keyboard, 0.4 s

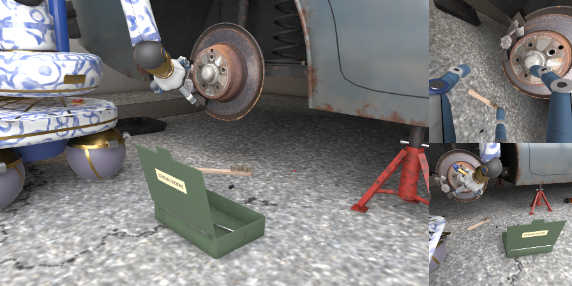R -106 104 1080, 20 38 90, 96 -26 -10, 114, tips 0 -67 147, 56 32 147, -56 32 147. Camera 423, 1 26 97, 100 -2 0

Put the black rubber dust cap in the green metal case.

> d32 f54 s14 k14 e6 j2 x29 thumb 0 9 0 index -12 -7 0 middle 11 -7 0
